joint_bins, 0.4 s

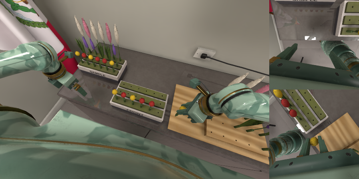R joints 79 52 -99 137 81 -77 47, 329 -125 198, 16 30 -94, 90 -44 1, 27. L joints -35 76 24 139 100 -101 59, 276 373 203, 6 -1 -100, -24 -97 0, 110. Torso joints 385. Base. Camera 114 21 640, 48 16 -86, 31 -95 0

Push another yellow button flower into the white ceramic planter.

128 77 129 106 138 124 112 50 128 129 128 129 128 128 129 255 128 128 128 128
